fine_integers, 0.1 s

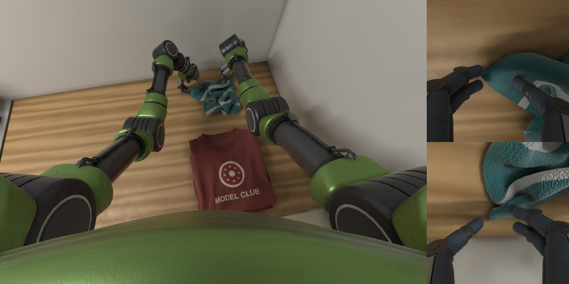R 767 -80 34, 20 24 -95, -42 90 13, 40, tips 0 -29 145, 12 28 146, -12 28 147. L 680 104 29, 4 -2 -100, 1 -100 2, 39, tips 0 29 145, 12 -28 146, -12 -28 147. Base. Head 0 68. Camera 93 0 801, 37 0 -93, 0 -100 0
76741,-8016,3422,-6029,28157,2777,3952,0,-2890,14550,1151,2756,14633,-1151,2788,14657,67981,10400,2895,31228,107,597,3938,0,2884,14541,1152,-2767,14649,-1151,-2761,14653,0,0,0,-10,11851

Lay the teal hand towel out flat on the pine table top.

76702,-7973,2597,-6029,28151,2757,4007,0,-2934,14558,1151,2763,14669,-1152,2823,14673,67997,10421,2094,31229,104,574,3949,0,2925,14596,1151,-2732,14688,-1151,-2730,14691,18,1,0,-28,11857
